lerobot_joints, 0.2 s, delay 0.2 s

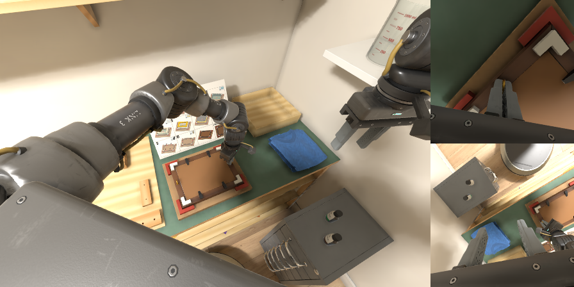R joints 132 24 -114 117 -67 32 157, 450 -170 462, 0 0 -100, -42 91 0, 50. L joints 81 3 -128 65 -52 7 -129, 565 113 63, 0 0 -100, -96 28 0, 3. Torso joints 841. Base. Head 20 52. Camera 121 26 770, 58 21 -79, 34 -94 0
{"right_j1.pos": 132.1, "right_j2.pos": 23.9, "right_j3.pos": -113.9, "right_j4.pos": 117.4, "right_j5.pos": -67.4, "right_j6.pos": 31.5, "right_j7.pos": 156.9, "right_grip.pos": 46, "left_j1.pos": 81.1, "left_j2.pos": 3.2, "left_j3.pos": -127.8, "left_j4.pos": 64.8, "left_j5.pos": -51.5, "left_j6.pos": 7.1, "left_j7.pos": -129.3, "left_grip.pos": 3, "t1.pos": 840.8, "forward.pos": 0.0, "left.pos": 0.0, "turn_left.pos": 0.0, "pan.pos": 19.9, "tilt.pos": 52.0}

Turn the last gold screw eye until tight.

{"right_j1.pos": 132.1, "right_j2.pos": 23.9, "right_j3.pos": -113.9, "right_j4.pos": 117.3, "right_j5.pos": -67.5, "right_j6.pos": 31.6, "right_j7.pos": 156.9, "right_grip.pos": 46, "left_j1.pos": 81.9, "left_j2.pos": 2.7, "left_j3.pos": -129.9, "left_j4.pos": 65.3, "left_j5.pos": -49.8, "left_j6.pos": 8.1, "left_j7.pos": -145.5, "left_grip.pos": 0, "t1.pos": 840.6, "forward.pos": 0.0, "left.pos": 0.1, "turn_left.pos": 0.0, "pan.pos": 19.9, "tilt.pos": 52.0}
